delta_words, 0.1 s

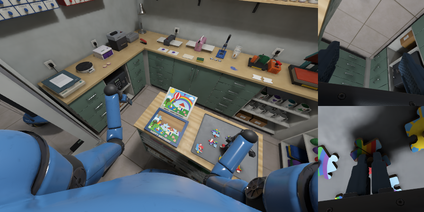R 483 782 208, 0 100 0, -71 0 -71, 10. L -270 654 515, 4 94 34, -99 0 12, 94. Base. Camera 822, 0 81 59, 100 0 0

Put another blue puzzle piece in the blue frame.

R left 13 up 21 away 8 cw 3 close 10 L right 0
